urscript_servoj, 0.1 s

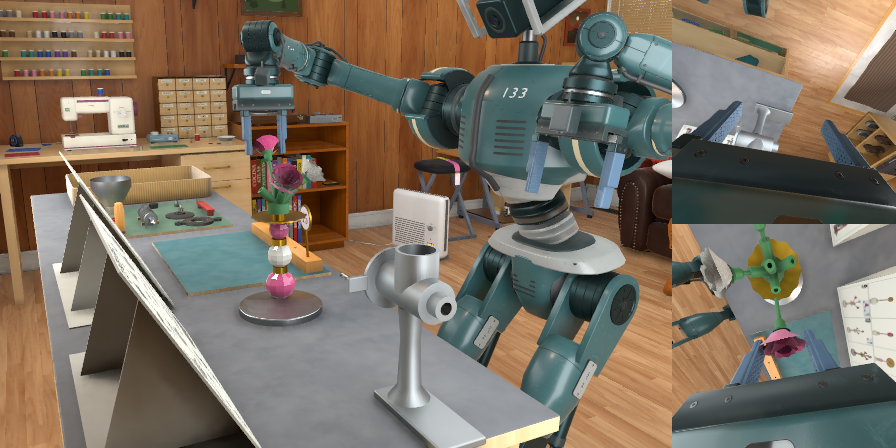R joints 115 46 -99 90 -70 95 -34, 489 -227 300, 3 9 -100, 98 -19 1, 54. L joints 127 90 -93 138 -73 105 -130, 289 329 289, 20 0 -98, 0 100 0, 110. Torso joints 344. Base. Camera 1013 921 467, -50 -83 -25, -86 51 0
servoj([2.0027, 0.8037, -1.7199, 1.5772, -1.2265, 1.6537, -0.5976]) # right
rq_move(129) # right
servoj([2.2244, 1.5641, -1.6291, 2.4011, -1.2722, 1.8296, -2.2671]) # left
rq_move(0) # left
set_torso([0.344])
set_base([0.000, 0.000, 0.0000])

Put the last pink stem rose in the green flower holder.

servoj([1.9943, 0.7873, -1.7201, 1.5703, -1.2296, 1.6449, -0.5888]) # right
rq_move(152) # right
set_base([0.000, 0.000, 0.0002])
